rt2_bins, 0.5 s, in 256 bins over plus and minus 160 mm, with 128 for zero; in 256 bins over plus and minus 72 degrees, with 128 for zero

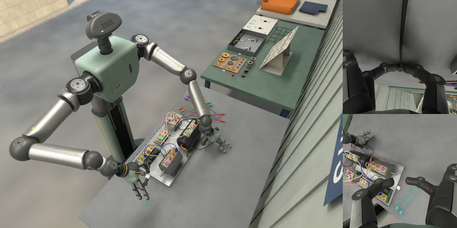R 521 -323 249, 40 49 -77, 42 -85 -32, 22, tips 0 -21 129, 23 101 131, 0 19 130, -23 103 129. L 665 223 -3, 27 43 -86, -90 42 -8, 7, tips 0 15 128, 23 -101 131, 0 -9 130, -23 -101 131. Base. Camera 905 -640 1247, -38 54 -75, 84 55 -4

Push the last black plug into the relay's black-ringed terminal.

0 128 128 128 128 128 128 211 128 128 128 128 128 128 128 128 128 128 128 128 128 128 128 128 128 128 255 128 127 129 128 132 132 128 128 128 128 133 132 128 128 128
